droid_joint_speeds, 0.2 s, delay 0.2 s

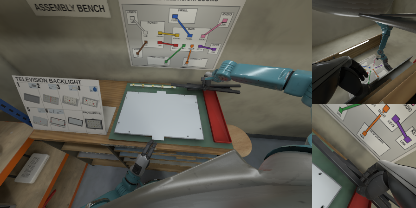R joints 62 71 -80 91 44 -49 65, 506 -486 114, 0 0 -100, 90 -44 -1, 14, tips 16 32 124, 21 62 125, 4 61 126. L joints 16 17 -85 72 -135 -61 154, 295 -79 54, 63 -73 -26, -16 19 -97, 20, tips 15 -29 124, 21 -64 125, 4 -64 125. Torso joints 390. Base. Head -20 52. Camera 113 -26 620, 58 -21 -79, -34 -94 0

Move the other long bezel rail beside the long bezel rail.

[0.01, -0.25, 0.05, -0.79, 0.47, 0.29, -0.69, 1.00, 0.000, 0.000, 0.000, 0.000, 0.000, 0.000, 0.000, 0.000, 0.000, 0.00, 0.00, 0.00, 0.00, 0.00, 0.00, 0.00, 0.79, 0.000, 0.000, 0.000, 0.000, 0.000, 0.000, 0.000, 0.000, 0.000, 0.000, 0.000, 0.000, 0.00, 0.00, 0.00]
